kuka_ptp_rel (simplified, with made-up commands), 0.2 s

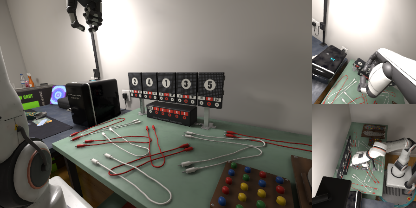R joints -46 -3 65 -61 109 5, 459 280 1233, 0 0 -100, 100 0 0, 7, tips 24 44 154, 26 83 156, 9 62 105, -14 57 93, -30 55 84. Torso joints 325. Base. Camera 47 -379 1097, 77 58 -28, 59 -81 -6

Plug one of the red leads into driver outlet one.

PTP_REL {A1 0.06, A2 0.39, A3 -1.20, A4 -0.45, A5 0.97, A6 -0.88}
GRIP(3.9)
SET_thumb({thumb_x -0.1, thumb_y 5.0, thumb_z -1.7})
SET_index({index_x 0.5, index_y -2.4, index_z -1.9})
SET_ring({ring_x 0.0, ring_y 1.0, ring_z 0.8})
SET_torso({t1 -3.1})
